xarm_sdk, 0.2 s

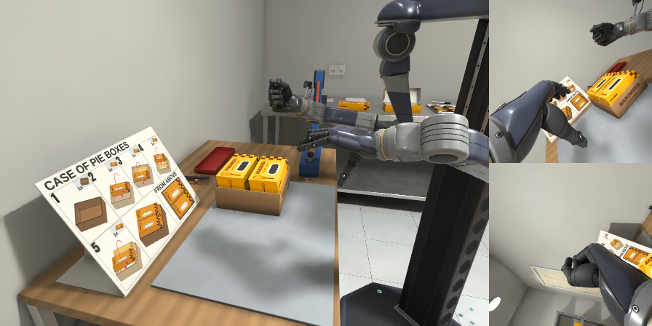R 432 -330 386, 57 56 61, 75 -65 -11, 0, tips 34 65 102, 20 42 64, 6 40 64, -10 37 59, -22 37 55. L 501 1 254, 23 -53 -82, -32 75 -58, 96, tips 15 11 123, 21 -104 125, 4 -104 125, -12 -105 121, -27 -100 105. Base. Camera 918 469 514, -39 -83 -39, -90 43 -2
right.set_servo_cartesian([432.0, -330.2, 386.5, -10.2, -52.0, -122.5])
right.set_gripper_position(0)
right.move_thumb(34.5, 65.0, 101.8)
right.move_index(20.3, 41.9, 63.6)
right.move_middle(5.6, 40.0, 63.8)
right.move_ring(-10.1, 37.4, 58.5)
right.move_little(-21.7, 37.4, 54.6)
left.set_servo_cartesian([501.1, 1.0, 253.6, -144.8, 0.2, -156.4])
left.set_gripper_position(850)
left.move_thumb(14.7, 10.6, 123.5)
left.move_index(20.8, -104.0, 124.5)
left.move_middle(3.7, -104.0, 125.4)
left.move_ring(-12.4, -104.8, 121.4)
left.move_little(-26.9, -99.6, 104.7)
base.move(0.0, 0.0, 0.0)

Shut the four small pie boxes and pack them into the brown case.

right.set_servo_cartesian([434.4, -331.6, 385.5, -9.6, -51.8, -122.7])
right.move_thumb(34.0, 65.3, 101.7)
right.move_index(20.3, 41.8, 63.6)
right.move_middle(5.6, 40.0, 63.7)
right.move_ring(-10.2, 37.5, 58.5)
right.move_little(-21.6, 37.5, 54.9)
left.set_servo_cartesian([503.0, 0.0, 252.7, -144.8, 0.2, -156.4])
left.move_thumb(14.8, 10.7, 123.7)
left.move_index(20.7, -104.2, 124.5)
left.move_middle(3.8, -104.8, 125.8)
left.move_ring(-12.3, -105.0, 121.4)
left.move_little(-27.6, -102.8, 102.6)
base.move(0.1, 0.0, 0.0)
